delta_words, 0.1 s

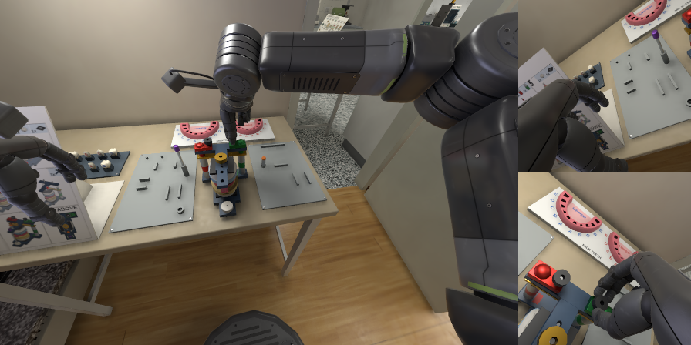R -64 270 388, 0 100 -1, -21 1 98, 13, tips 14 32 124, 24 60 125, 6 60 125, -10 40 62, -21 40 56. L -304 237 166, 0 100 1, 36 1 -93, 74, tips 15 -2 124, 24 -91 126, 7 -92 125, -10 -40 66, -21 -39 59. Base. Camera 1250, 3 72 69, 100 -4 0

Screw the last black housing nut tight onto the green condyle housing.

R left 1 away 1 tipaway 1 cw 30 close 13t502512497i499493498m500495498r500500497l500500498 L right 0 open 1t500500500i500500500m500500500r500500500l500500500 B500500500
